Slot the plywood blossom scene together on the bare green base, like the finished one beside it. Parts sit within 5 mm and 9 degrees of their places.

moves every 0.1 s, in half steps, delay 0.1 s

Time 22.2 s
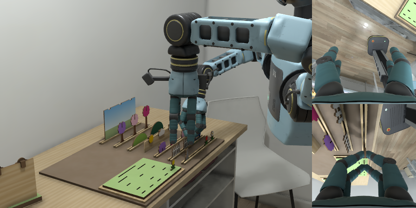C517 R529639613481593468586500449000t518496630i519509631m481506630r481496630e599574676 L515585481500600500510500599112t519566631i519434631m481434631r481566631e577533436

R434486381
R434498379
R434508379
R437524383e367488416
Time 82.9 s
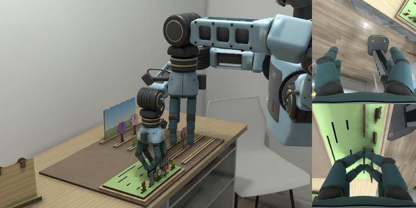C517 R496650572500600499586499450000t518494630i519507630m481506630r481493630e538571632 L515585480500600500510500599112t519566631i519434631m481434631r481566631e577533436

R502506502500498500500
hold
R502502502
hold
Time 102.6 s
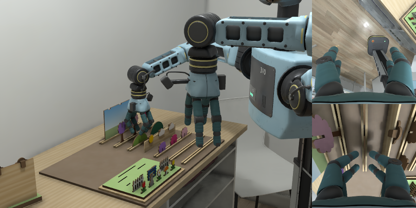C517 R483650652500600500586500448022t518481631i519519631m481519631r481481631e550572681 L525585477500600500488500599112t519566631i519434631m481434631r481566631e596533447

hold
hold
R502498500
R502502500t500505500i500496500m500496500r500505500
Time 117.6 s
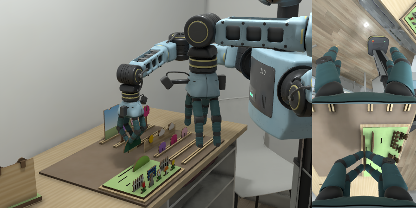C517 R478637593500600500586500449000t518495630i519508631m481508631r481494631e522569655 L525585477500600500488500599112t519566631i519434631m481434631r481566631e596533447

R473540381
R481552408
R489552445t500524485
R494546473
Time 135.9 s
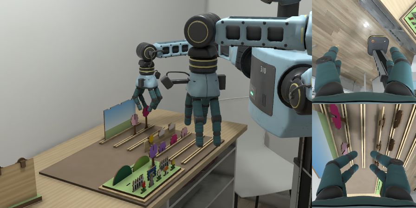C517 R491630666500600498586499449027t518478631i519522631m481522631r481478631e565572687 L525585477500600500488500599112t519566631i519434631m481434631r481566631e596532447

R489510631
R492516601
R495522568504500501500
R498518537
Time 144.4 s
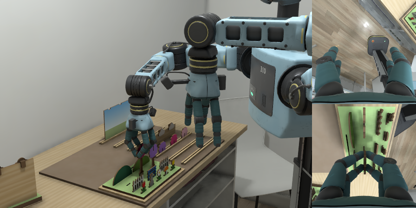C517 R487641577501600498586498450000t518495630i519509630m481508631r481494630e518576647 L525585477500600500488500599112t519566631i519434631m481434631r481566631e596532447

R500510500
hold
R500506500
hold
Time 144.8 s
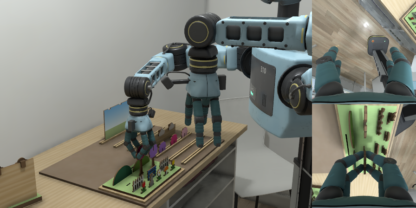C517 R486642577502600498587498450000t518495630i519508630m481508631r481494630e518577647 L525585477500600500488500599112t519566631i519434631m481434631r481566631e596532447

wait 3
R502504500
R502506500
R502510500
R500512500
R500514502
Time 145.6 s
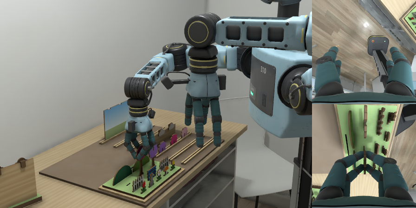C517 R486643577502600498587498450000t518495630i519508630m481508631r481494630e518577646 L525585477500600500488500599112t519566631i519434631m481434631r481566631e596532447

R500514502
hold
R500514500
R500500500
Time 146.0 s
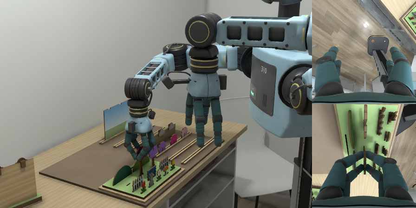C517 R486643577501600498587498450000t518495630i519508630m481508631r481494630e518577646 L526585477500600500488500599112t519566631i519434631m481434631r481566631e596532447

Rt500524484i500465474r500536472
hold
hold
hold
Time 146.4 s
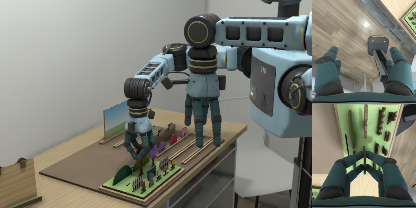C517 R486643577502600498587497450000t519495629i519509630m481508631r481494630e518577646 L525585477500600500488500599112t519566631i519434631m481434631r481566631e596532447

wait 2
R502504500
R502508500
R502510500
R502512500
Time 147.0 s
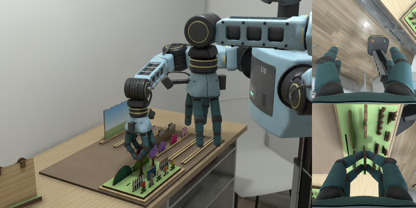C517 R486643577502600498587498450000t519496629i519509630m481508631r481494630e518577646 L525585477500600500488500599112t519566631i519434631m481434631r481566631e596532447

R502514500
R500516500
hold
R500500500
hold
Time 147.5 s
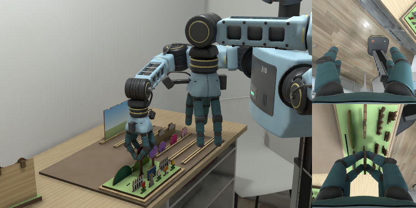C517 R487643577501600498587498450000t519496629i519509630m481508631r481494630e518577646 L526585477500600500488500599112t519566631i519434631m481434631r481566631e596532447

hold
hold
hold
hold
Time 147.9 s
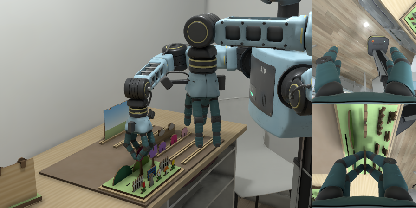C517 R486643577502600498587497450000t519496629i519509630m481508631r481494630e518577646 L525585477500600500488500599112t519566631i519434631m481434631r481566631e596532447

R502502500
R502506500
R502508500
R502512500
R502514500
R500516500
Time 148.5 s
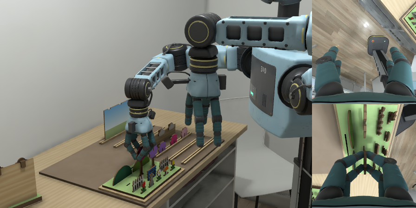C517 R487643577501600498587498450000t519496629i519509630m481508631r481494630e518577646 L525584477500600500488500599112t519566631i519434631m481434631r481566631e596532447

R500518500
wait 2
R500512502
R500508502
R500506502
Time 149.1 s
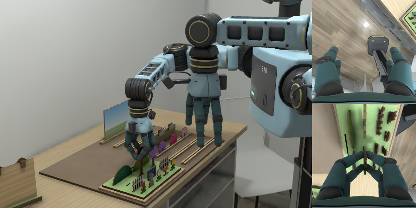C517 R487643577501600498587498450000t519496629i519509630m481508631r481494630e518577646 L526585477500600500488500599112t519566631i519434631m481434631r481566631e595532447

R500504502498500500500
R502506502
R502510500500500502500
R502512500
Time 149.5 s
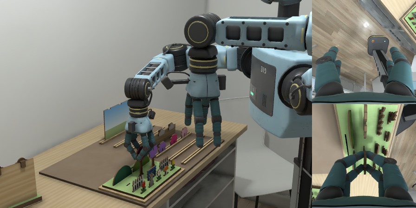C517 R486643577501600498587497450000t519496629i519509630m481508631r481494630e519577647 L525585477500600500488500599112t519566631i519434631m481434631r481566631e596532447

R502514502500500500500
R502518502
R500520502
R500520502500500500500
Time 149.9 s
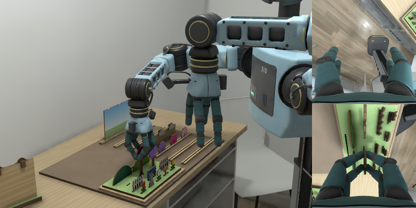C517 R487643577501600498587498450000t519496629i519509630m481508631r481494630e518577646 L526585477500600500488500599112t519566631i519434631m481434631r481566631e596532447

hold
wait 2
R502510502t500512493i500480489m500479488r500520488
R502502502t500499500i500499500m500500501r500500501
R500500502t500498500i500502500m500502500r500498500
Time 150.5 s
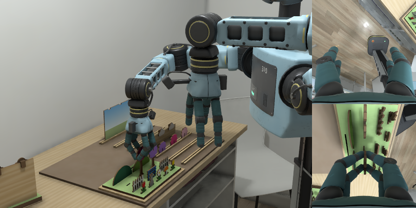C517 R487644577501600498587498450000t519495629i519509630m481508631r481494630e518577646 L526585477500600500488500599112t519566631i519434631m481434631r481566631e596532447

Rt500496500i500504500m500504500r500496500
R502498502t500489500i500510500m500510499r500489499
R504494501t500485501i500514500m500513499r500485500
R504486501t500489501i500508500m500510499r500489500
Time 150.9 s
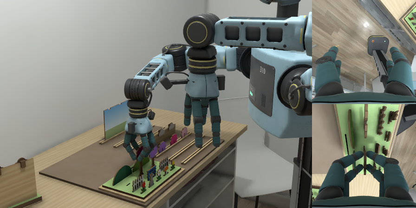C517 R486644577501600498587498450008t519489629i519514630m481513631r481489631e518578647 L525585477500600500488500599112t519566631i519434631m481434631r481566631e596532447

R504474501t500495501i500503500m500505500
R502454502
R501438504t500499501i500500501
R499432518
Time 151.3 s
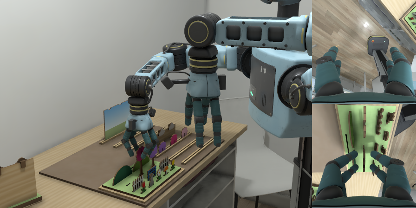C517 R487639577501600498587498450027t519479631i519522630m481522631r481478631e519575647 L525585477500600500488500599112t519566631i519434631m481434631r481566631e596532447

R498436541
R494450578
R489464609
R487478632
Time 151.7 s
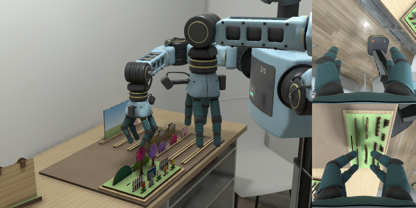C517 R486630582501600498587498450028t519478631i519522631m481523631r481478631e521572651 L525585477500600500488500599112t519566631i519434631m481434631r481566631e596532447

R485486644502500500500
R485490648
R485494648502502502500
R485496646e570496568
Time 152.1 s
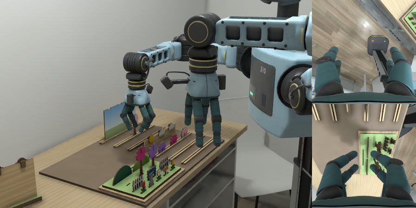C517 R484627603501600498587498450028t519478631i519522631m481522631r481478631e530572665 L525585477500600500488500599112t519566631i519434631m481434631r481566631e596532447

R485500646502502502500e566494558
R485500646
R485502646
R485504646502502502500
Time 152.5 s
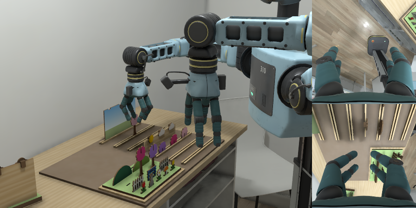C517 R482627626500600498586499450028t519478631i519522631m481522631r481478631e541571675 L525585477500600500488500599112t519566631i519434631m481434631r481566631e596532447

R485506646
R485510646
R485516646
R486526638
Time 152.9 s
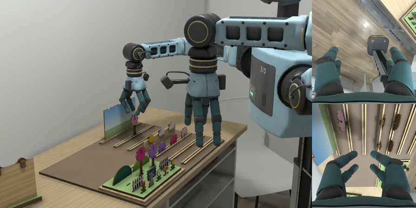C517 R479628649500600498586499449028t519478631i519522631m481522631r481478631e550572681 L525585477500600500488500599112t519566631i519434631m481434631r481566631e596532447

R487534624504500501500
R492542590
R495544556
R498532525
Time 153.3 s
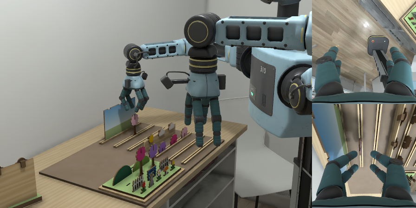C517 R477633669500600499586499449028t519478631i519522631m481522631r481478631e553573682 L525585477500600500488500599112t519566631i519434631m481434631r481566631e596532447

R501518508
hold
hold
hold
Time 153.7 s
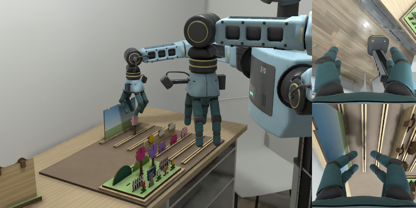C517 R477637673500600500586500449028t519478631i519522631m481522631r481478631e553574682 L525585477500600500488500599112t519566631i519434631m481434631r481566631e596532447

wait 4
R502498498
hold
hold
R502516498t500506500i500494500m500496501r500504501
R502532498
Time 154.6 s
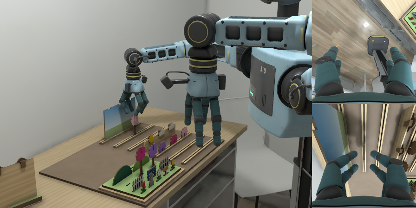C517 R477637672499600500586500449027t519478631i519522631m481522631r481478631e553574682 L525585477500600500488500599112t519566631i519434631m481434631r481566631e596532447

R502544498t500506500i500494500m500495500r500505500
R502544498t500506500i500494500m500494500r500506500
R502540500t500506500i500494500m500494500r500506500
R504536499t500506500i500494500m500494500r500506500
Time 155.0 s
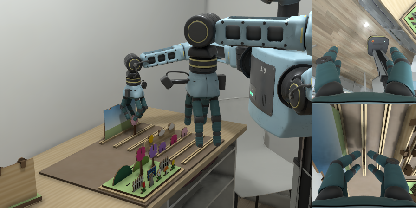C517 R477644672500600500586500449011t519487631i519514631m481516631r481484631e552575682 L525585477500600500488500599112t519566631i519434631m481434631r481566631e596532447

R504528499t500506500i500494500m500494500r500506500
R504520499t500506500i500494500m500494500r500506500
R502510500i500494500m500494500r500506500
Rt500500499i500499499m500494499r500506499
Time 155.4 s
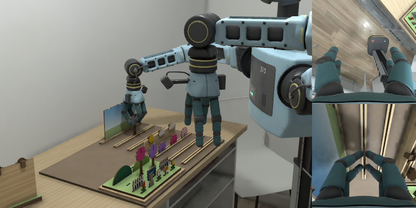C517 R477648672500600500586500449001t519493632i519510632m481510632r481491631e552576682 L525585477500600500488500599112t519566631i519434631m481434631r481566631e596532447

Rt500511494i500483491m500485492r500515492
Rt500521488i500469480m500472482r500528482
Rt500528482i500461469m500463470r500537470
Rm500463471r500536471
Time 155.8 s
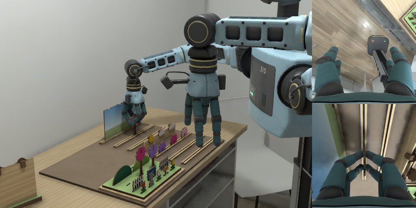C517 R477649672500600500586500449000t519494631i519508631m481507631r481493631e552576682 L525585477500600500488500599112t519566631i519434631m481434631r481566631e596532447

Rt500526483r500535472
R502496498
R502488498
R502474498
R501452496
R504434485
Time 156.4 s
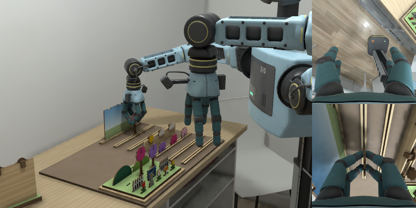C517 R477647672500600500586500449000t519495630i519508631m481507631r481494631e552576682 L525585477500600500488500599112t519566631i519434631m481434631r481566631e596532447

R503422455
R504422422e489480496
R505434392e476482490
R504450374e467486485
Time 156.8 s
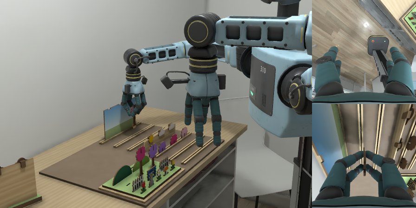C517 R477635665499600500586501449000t519495630i519508631m481507631r481494631e552574682 L525584477500600500488500599112t519566631i519434631m481434631r481566631e596532447

R506466363e458492478
R506476359e450496467
R506482357e445494462
R507486357e440494457
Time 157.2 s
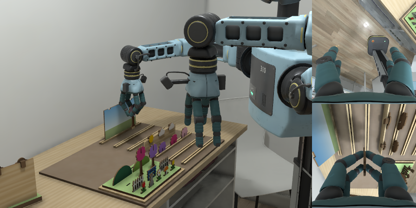C517 R477630644499600501586501449000t519495630i519508631m481507631r481494631e547572679 L525585477500600500488500599112t519566631i519434631m481434631r481566631e596532447

R507488355
R507492355
R507494355
R506496357
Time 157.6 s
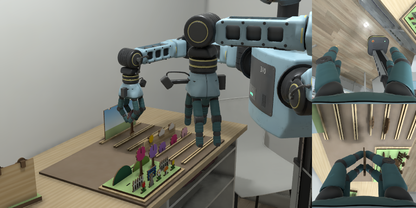C517 R477628621499600501586501449000t519495630i519508631m481507631r481494631e537571672 L525585477500600500488500599112t519566631i519434631m481434631r481566631e596532447

R506498357
R506502357
R507504357e440498406
R507506357e446498401
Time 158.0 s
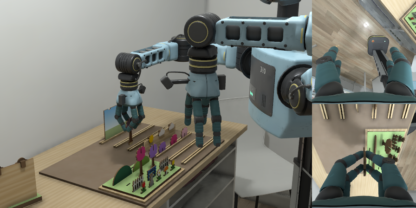C517 R477628599499600501586501449000t519495630i519508631m481507631r481494631e526571660 L525585477500600500488500599112t519566631i519434631m481434631r481566631e596532447

R507510357e451502394
R506516359e458506389
R507530365
R505542378
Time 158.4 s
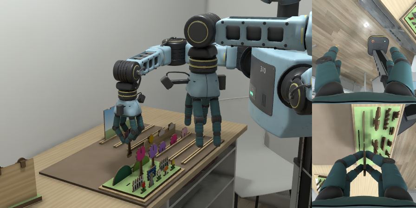C517 R477630576500600501586501449000t519495630i519508631m481507631r481494631e517571644 L525585477500600500488500599112t519566631i519434631m481434631r481566631e596532447

R504556410
R503564443
R502558475
R503546493
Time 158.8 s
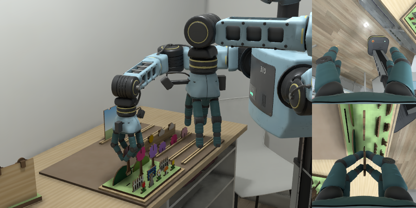C517 R477639561500600501586501449000t519495630i519508631m481507631r481494631e514575629 L525585476500600500488500599112t519566631i519434631m481434631r481566631e596532447

R502528502
hold
R500504502498500500500
R500500502t500525484
